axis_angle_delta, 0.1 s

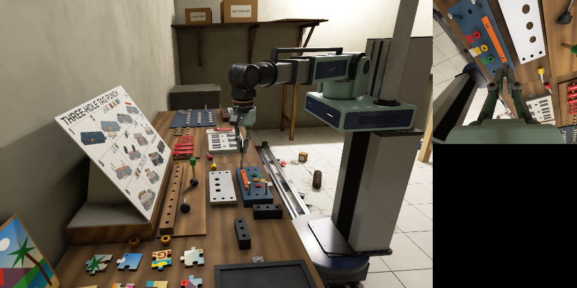R 536 339 125, 1 0 -100, 93 -37 1, 7. Base. Camera 648 1079 443, -3 -93 -37, -100 5 -3

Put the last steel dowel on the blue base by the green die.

position: -4.8 -2.7 -3.0; rotation: -0.16 0.36 0.92 1.3; gripper: 0.0
base: 0.0 0.0 0.0
